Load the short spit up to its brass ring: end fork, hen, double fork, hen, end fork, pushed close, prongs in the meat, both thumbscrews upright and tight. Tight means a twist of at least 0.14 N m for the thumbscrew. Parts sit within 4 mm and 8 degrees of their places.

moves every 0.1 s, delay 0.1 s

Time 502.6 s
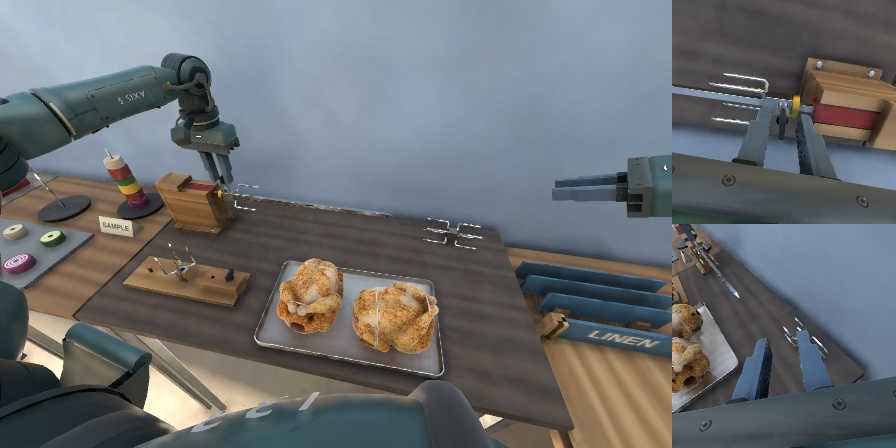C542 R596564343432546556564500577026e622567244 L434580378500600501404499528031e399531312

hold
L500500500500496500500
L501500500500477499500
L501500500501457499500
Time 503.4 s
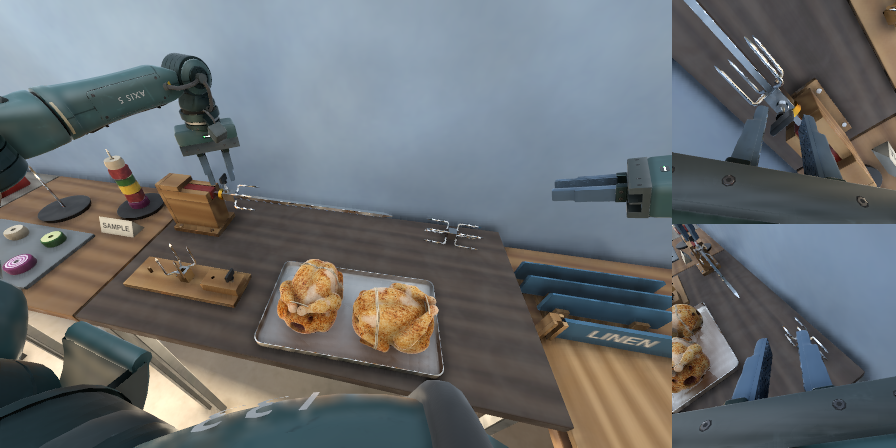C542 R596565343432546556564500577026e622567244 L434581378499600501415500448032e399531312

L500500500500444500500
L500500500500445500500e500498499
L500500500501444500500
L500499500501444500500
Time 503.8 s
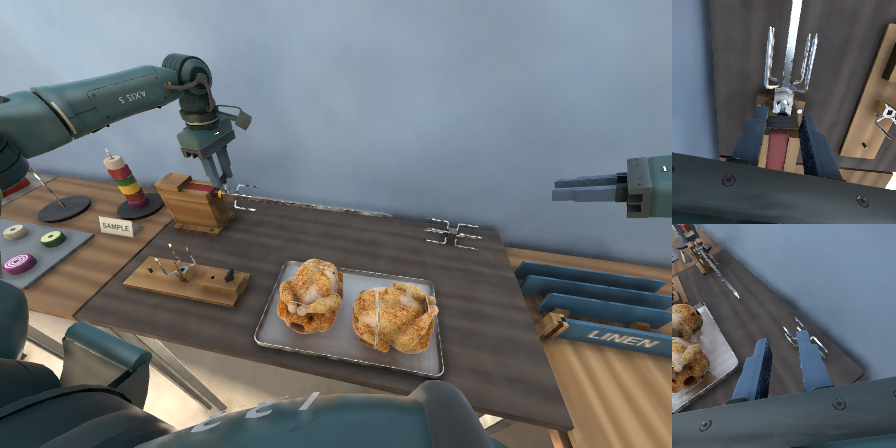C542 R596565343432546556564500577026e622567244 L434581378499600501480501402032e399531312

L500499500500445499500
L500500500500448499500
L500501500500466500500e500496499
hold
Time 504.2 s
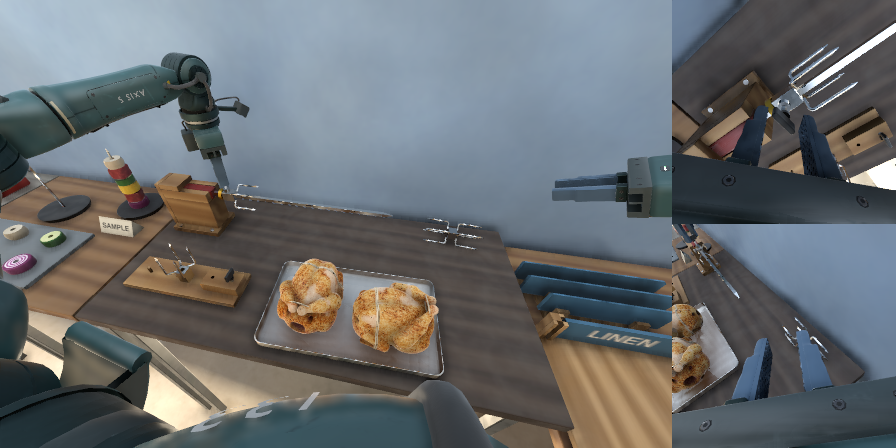C542 R596564343432546556564500577026e622567244 L434581378500600501554500416032e399531312

hold
L500500500500500500468
hold
hold
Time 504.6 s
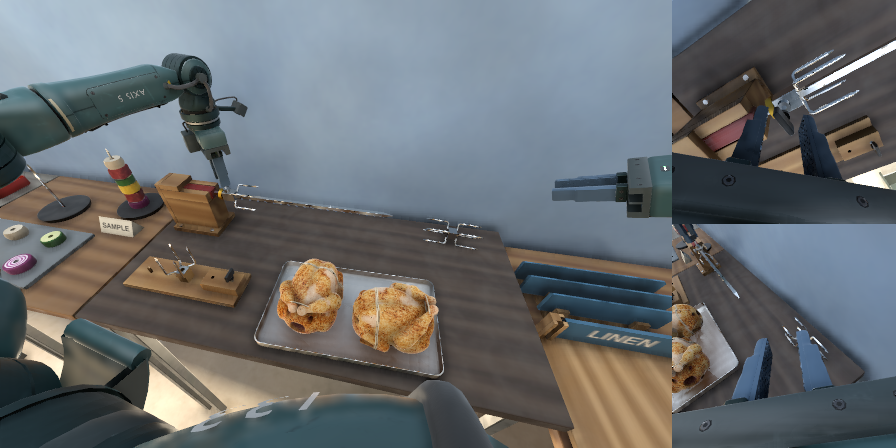C542 R596564343432546556564500577026e622567244 L435581378500600500558501418027e399530312

hold
hold
hold
hold
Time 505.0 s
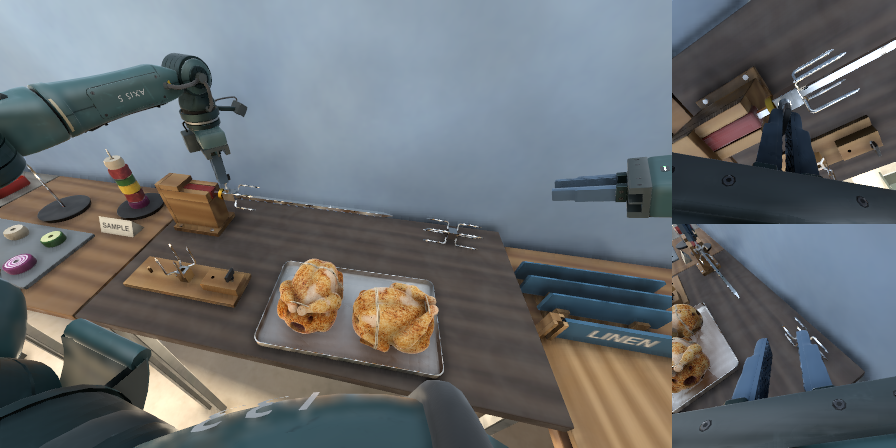C542 R596564343432546556564500577026e622567244 L434581378500600500557500418005e399530312

hold
L500500500500520500500
L500500500500538500500
L500500500500535500500
L500500500500523500500
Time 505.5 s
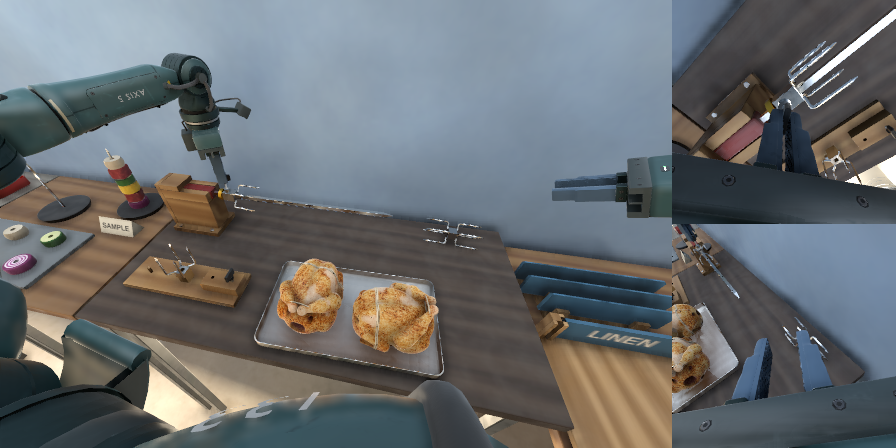C542 R596564343432546556564500577026e622567244 L434581378500600501533501406005e399530312

L500500500500517500500
L500500500500516500500
L500500500500516500500
L500500499499515500500
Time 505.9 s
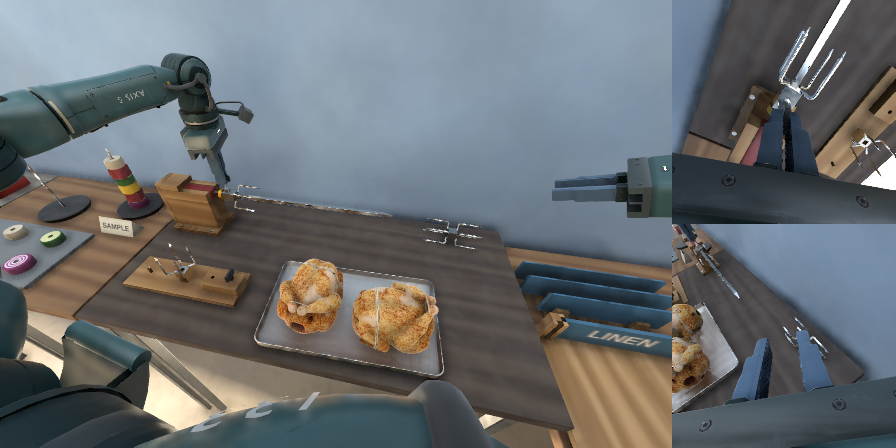C542 R596564343432546556564500577026e622567244 L434581378500600501503501400005e399530312

L500500499499515500500
L500500500500515500500
L500500500500512500500
L500500500500508500500
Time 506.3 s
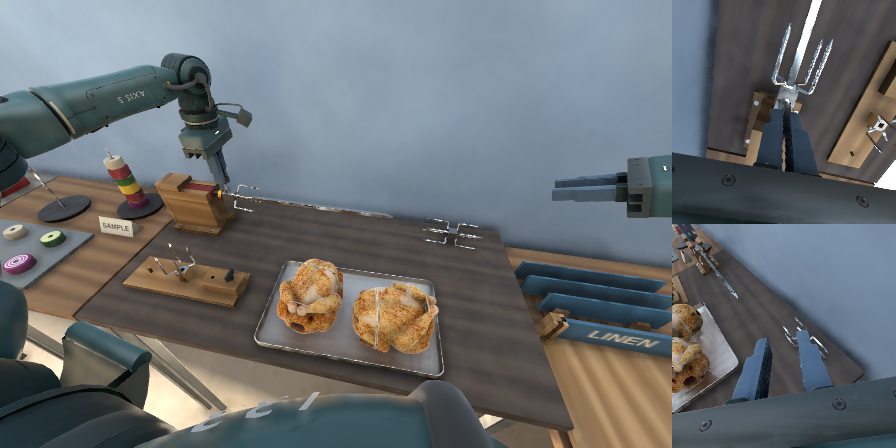C542 R596564343432546556564500577026e622567244 L434581378500600501482501402005e399531312

L500500500500506500500
L500500500500498500500
hold
hold
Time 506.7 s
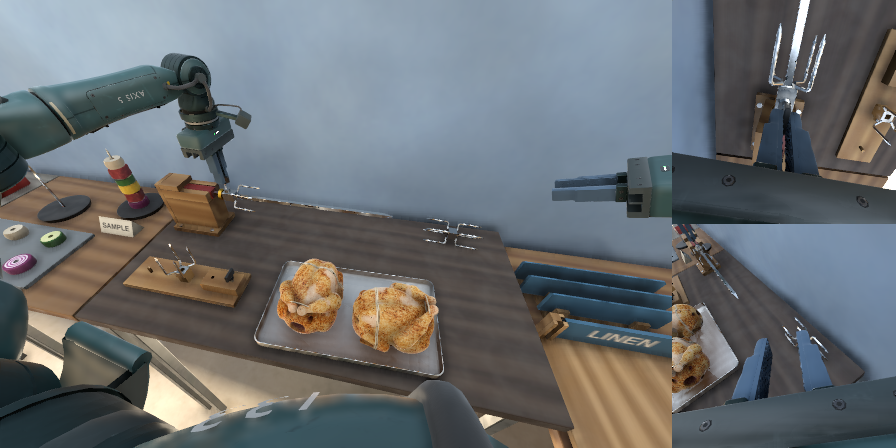C542 R596564343432546556564500577026e622567244 L434581378500600501476501403005e399531312

hold
hold
L500500500500500500510
L500500500500500500509
hold
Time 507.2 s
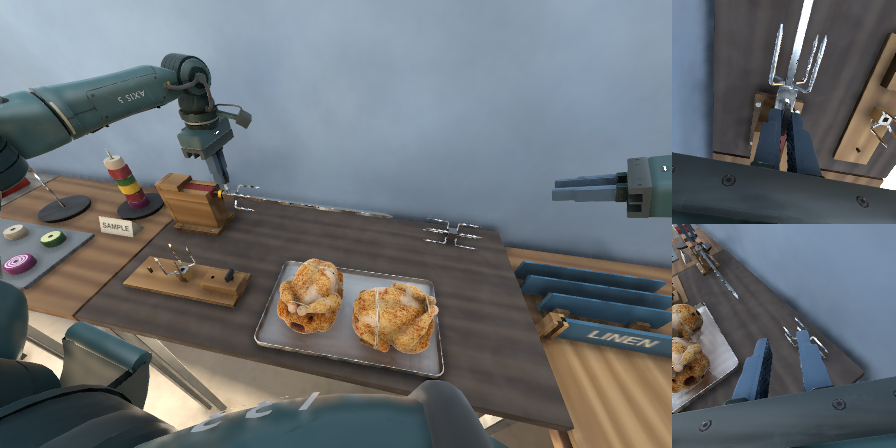C542 R596564343432546556564500577026e622567244 L434581378500600501477501403013e399531312

hold
L500498500500500500506
L500493500
L503488498500500500540
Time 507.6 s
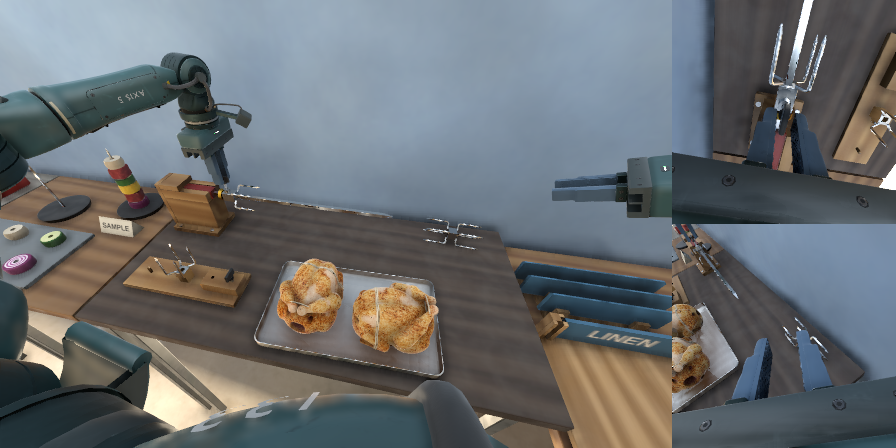C542 R596564343432546556564500577026e622567244 L434580378500600501478501403020e399531312

L508485494499499500540
L516487488497499499540
L526494481494498498540
L534501475493497498540
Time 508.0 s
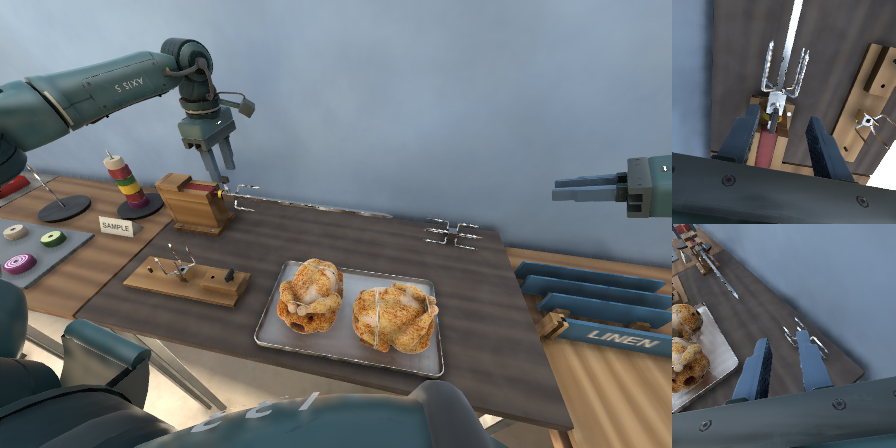C542 R596564343432546556564500577026e622567244 L439575375501600498479498402051e400529312

L541507470492497498540
L543511468491497497540
L543512468491497497537e509502507
L543512469491497497500e511501508
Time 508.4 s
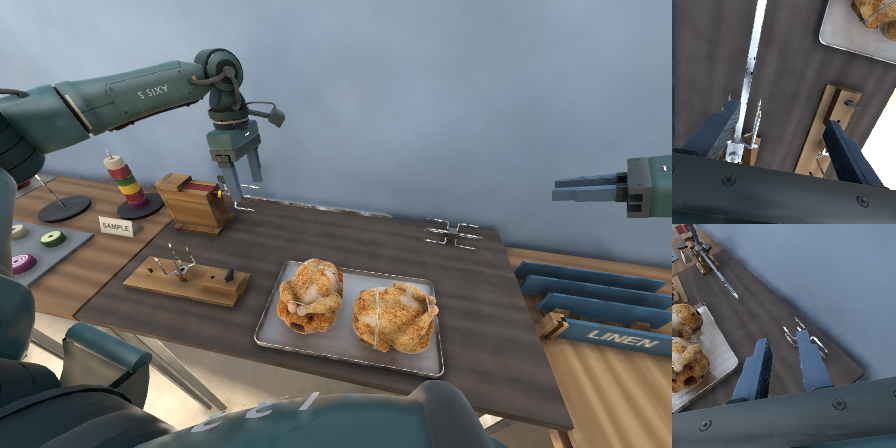C542 R596564343432546556564500577026e622567244 L456578362505599486483487402087e402530315

L544512468491497497500e513502509
L544511468491496497500e515504510
L543511469491496497500e516504510
L544511469491497497500e517504510
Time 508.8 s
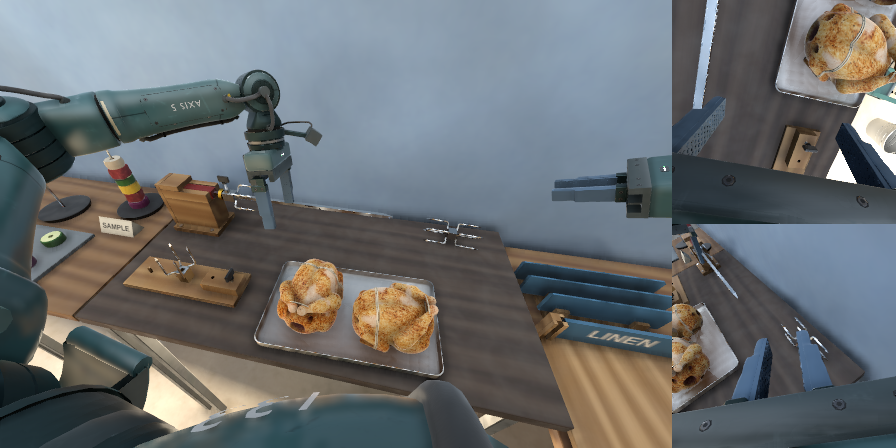C542 R596565343432546556564500577026e622567244 L475583348509596474487475404110e408531319

L543511469491497497500
L543511468491497497500
L544511468491496497500
L544510469492496497500
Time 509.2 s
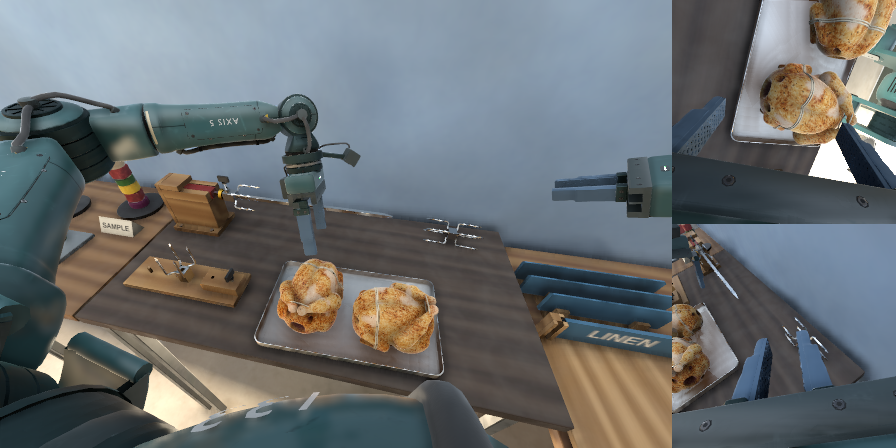C542 R596564343432546556564500577026e622567244 L493588334514591462490463408110e417533323

L544511468491497497500
L542510470492497497500e525507508
L537509474493497497500
L529507479494498498500
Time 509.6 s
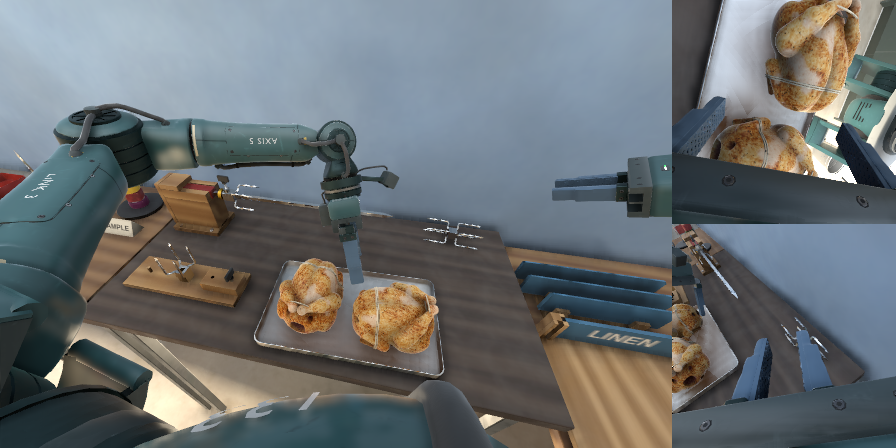C542 R596564343432546556564500577026e622567244 L512592321520585452493452412110e428537328

L520505486496498498500
L511502493498499499500
L505501496
hold
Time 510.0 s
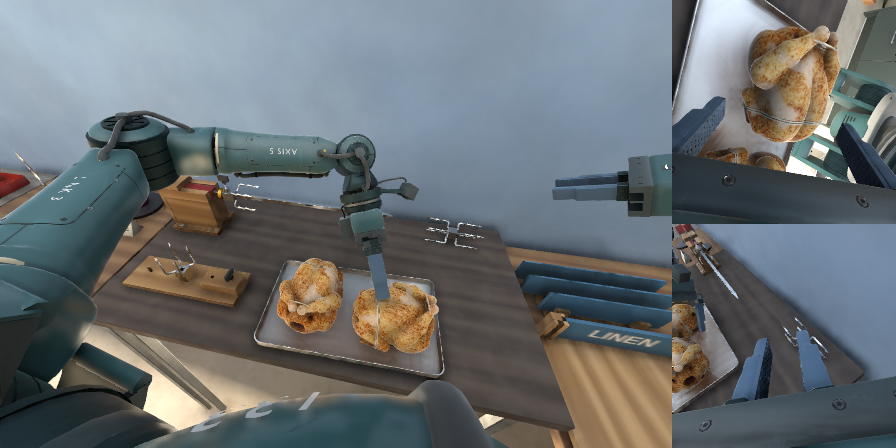C542 R596564343432546556564500577026e622567244 L519593316522582448494447415110e434539329

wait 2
L500500500
hold
L501502498
L501505497
L502510493
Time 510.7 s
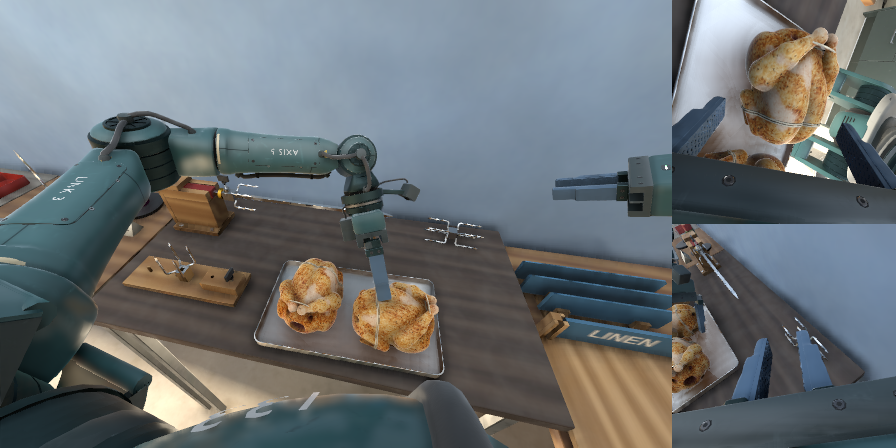C542 R596564343432546556564500577026e622567244 L520594316522582448494448415110e435540329

L504515490
L505519488
L505519488
L505517489500499499500
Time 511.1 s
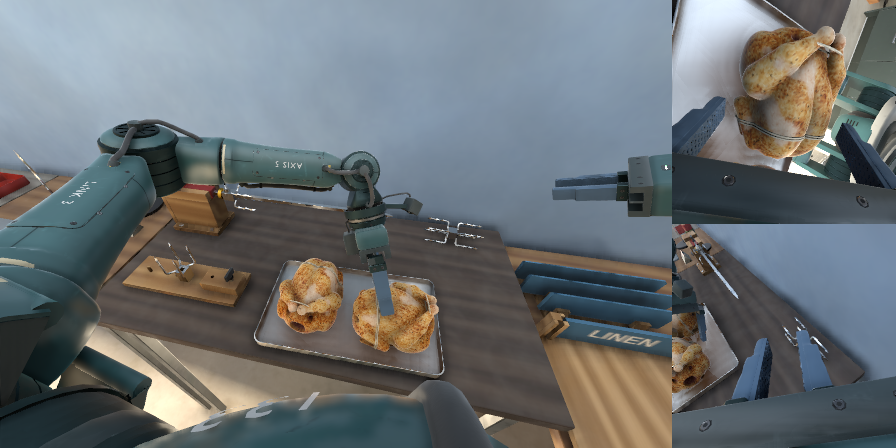C542 R596564343432546556564500577026e622567244 L521599312522582448494447415110e436543329

L504513491
L502509495500500500500
L501504498
hold
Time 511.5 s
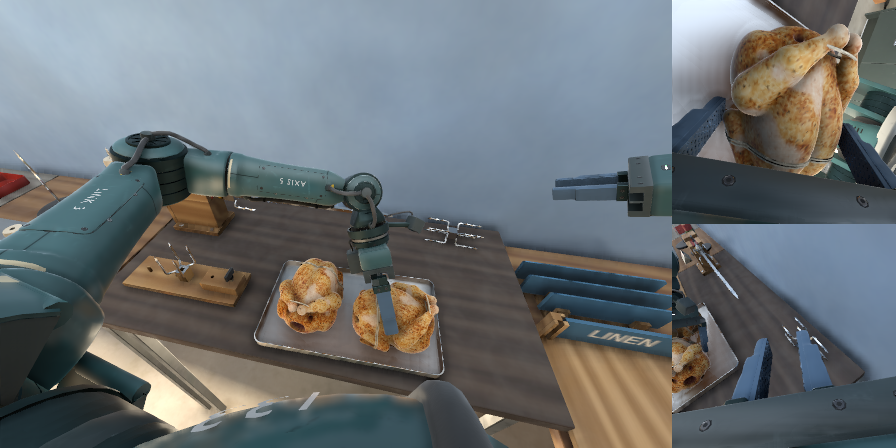C542 R596564343432546556564500577026e622567244 L523605308523582448494447415110e437546329

L500501500500500500480
hold
hold
hold
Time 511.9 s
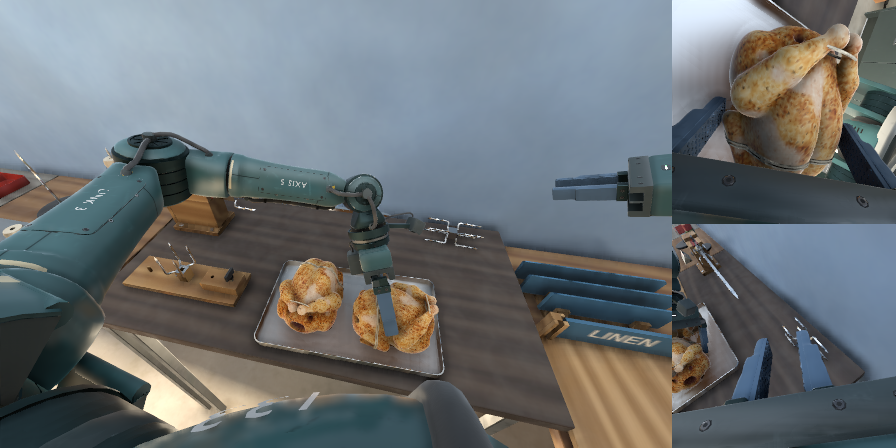C542 R596564343432546556564500577026e622567244 L523605308523582447494447415108e437546329

hold
hold
L500496500
L500489500
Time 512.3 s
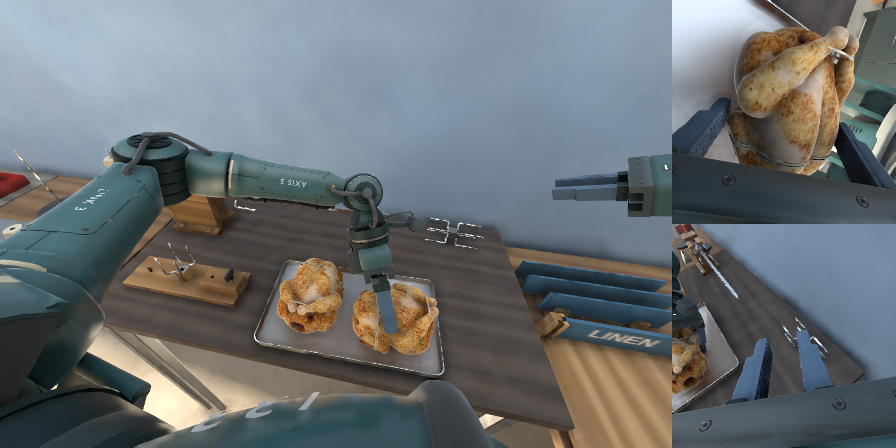C542 R596564343432546556564500577026e622567244 L523605308523582447494447416101e437546329

L501479500500499500500
L502472501499497499500
L504472503499494499500
L506476505499491499500e494486500
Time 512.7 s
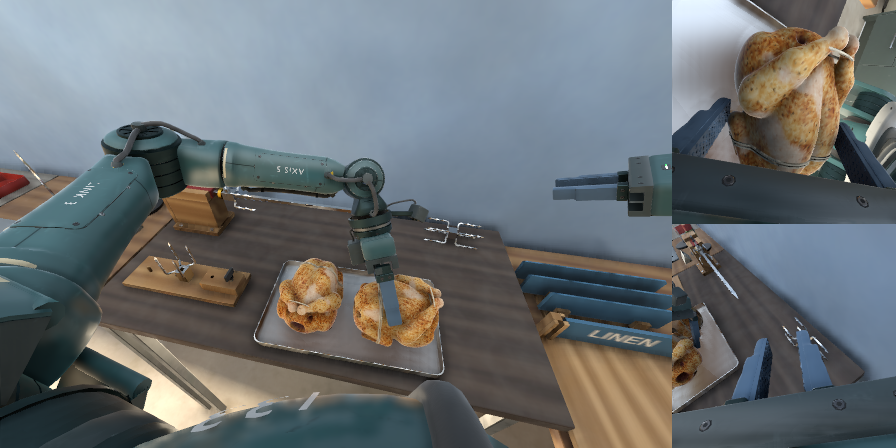C542 R596564343432546556564500577026e622567244 L523597308524582448497447415101e437543329

L508485506500487499500
L509492506500484499500
L509496507499482499500
L510497508499481498500
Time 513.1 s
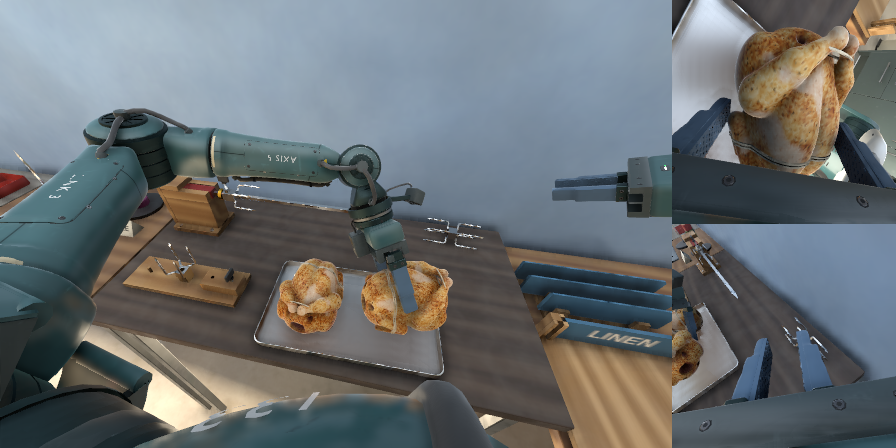C542 R596564343432546556564500577026e622567244 L527593310534582454514447416101e434539329

L510497508500481498500
L510497508500482499500
L509497508500482499500
L509497508500482499500
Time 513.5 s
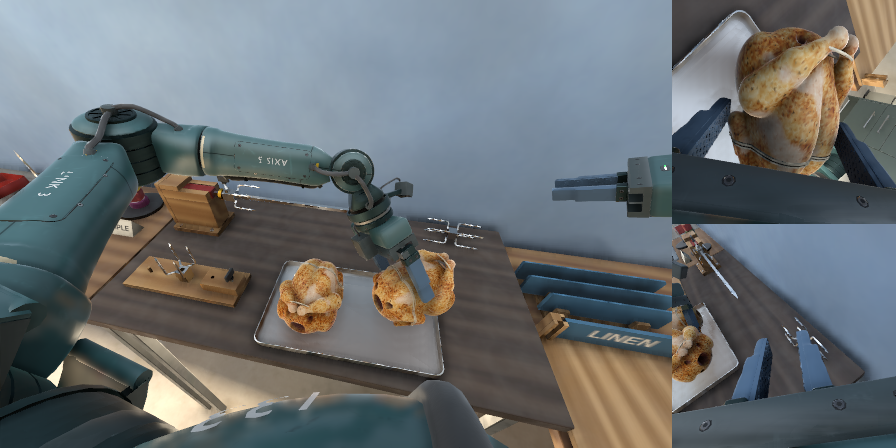C542 R596564343432546556564500577026e622567244 L531593314547581465536447424100e432537329

L509496508500482499500
L509496508500482499500
L509497508500482499500e503486499
L509497508500482499500
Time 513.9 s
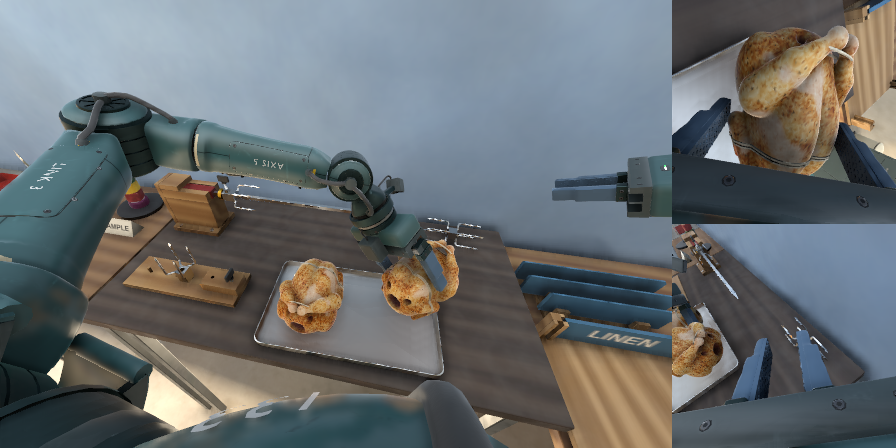C542 R596564343432546556564500577026e622567244 L535592317555581480555447436100e431533328

L508497508500482499500
L507497508500482499500
L507497508499482499500
L508496509500481499500
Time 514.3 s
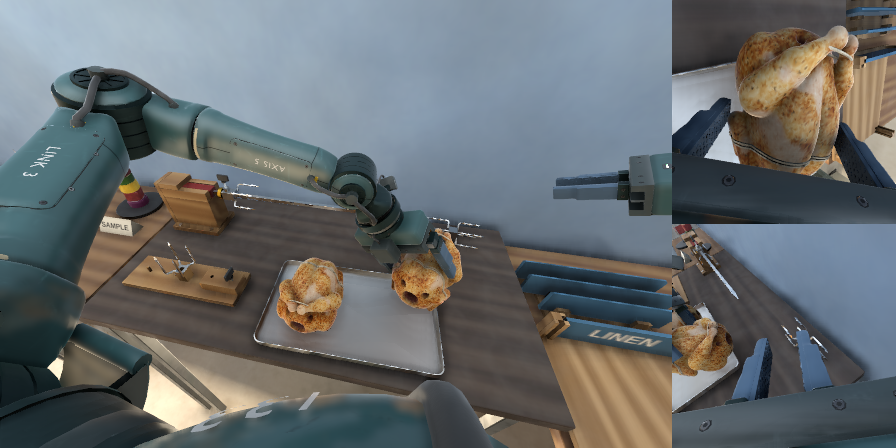C542 R596564343432546556564500577026e622567244 L539591321558581495570446453100e434527328

L508497509500481499500
L507497508500481499500
L507497508500482499500
L507496508500482498500
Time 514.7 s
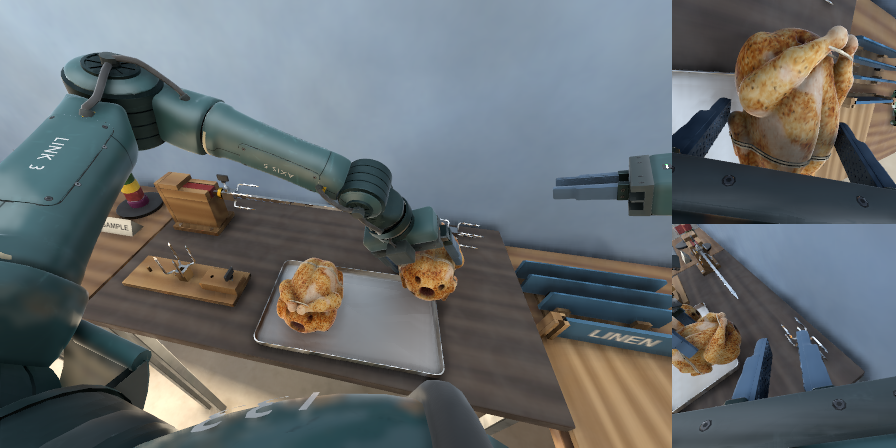C542 R596564343432546556564500577026e622567244 L542591325558581511580446475100e439523328

L507497508500481498500
L506497508500481499500e517500501
L507497508500482499500e517499501
L506497508501482499500e519501500
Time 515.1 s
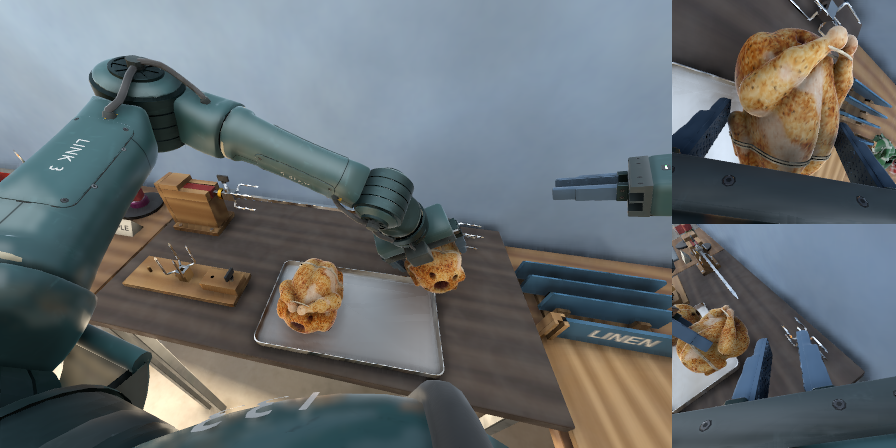C542 R596564343432546556564500577026e622567244 L545591328553580526584445498100e445524329

L505498508501482499500e518503500
L506496508500482499500e520501499
L506496507500482499500e522500498
L506497507501482499500e521501498
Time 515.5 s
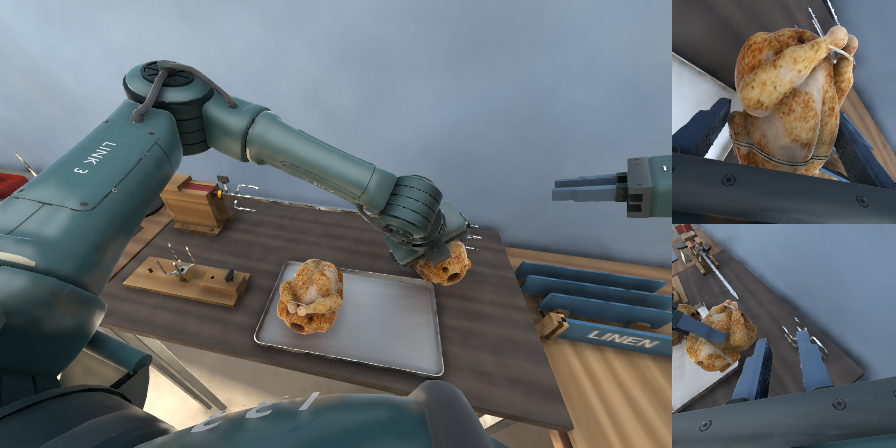C542 R596565343432546556564500577026e622567244 L548591332544580540581445521100e453525329

L505497507501482499500e522501497
L505497508501482499500e523500496
L505497507501482499500e524500495
L505497506501482499500
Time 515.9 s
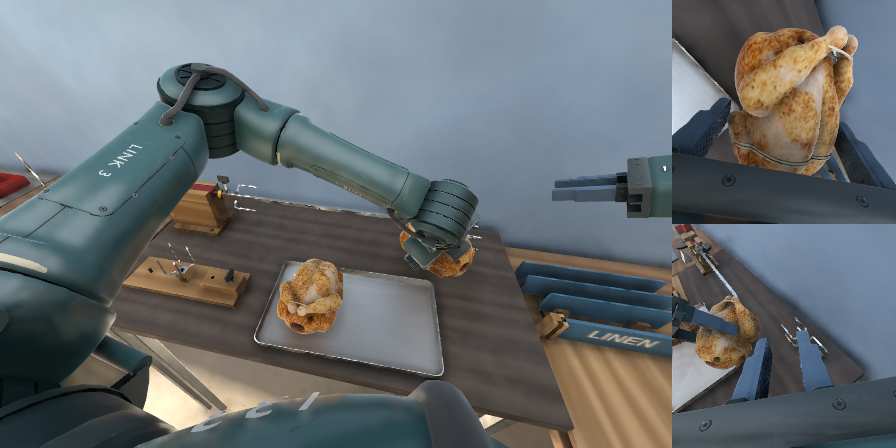C542 R596565343432546556564500577026e622567244 L550591336532580551572444542100e462526328

L505496506501482500500
L505497507501482500500
L506497506501482499500
L506497506501482499500e520515495
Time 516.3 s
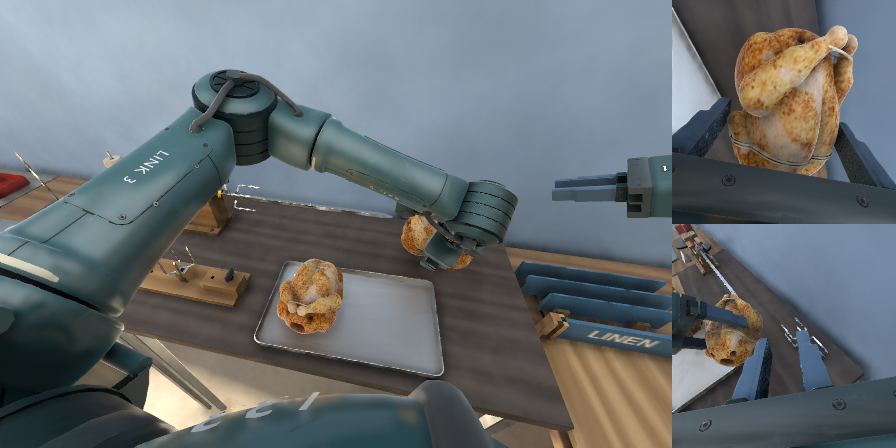C542 R596565343432546556564500577026e622567244 L553590339517580558558444560100e472527326

L506496506501482499500e517532497
L505497506501482499500e517540496
L505497506501482500500e520540491
L504497506501482500500e521536488
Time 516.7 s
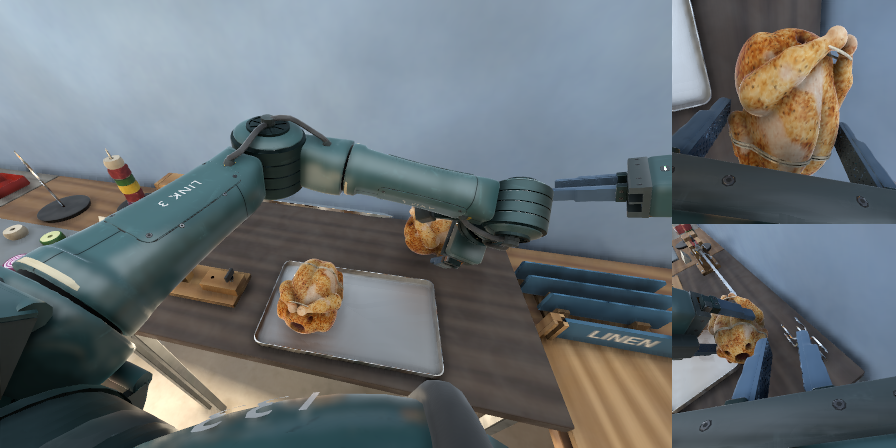C542 R596564343432546556564500577026e622567243 L555590341502579561539443573100e480538324

L502498508501484500500e519527488
L500498511501487499500e514516491
L497497515501490499500
L495497516501494500500
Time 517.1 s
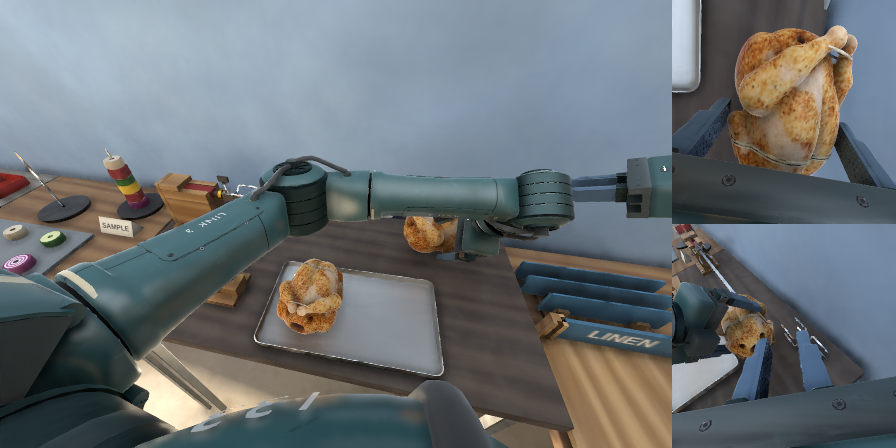C542 R596565343432546556564500577026e622567243 L556590346489580560521443580100e487550319

L495497513
L496497509
L498497505
L499497502
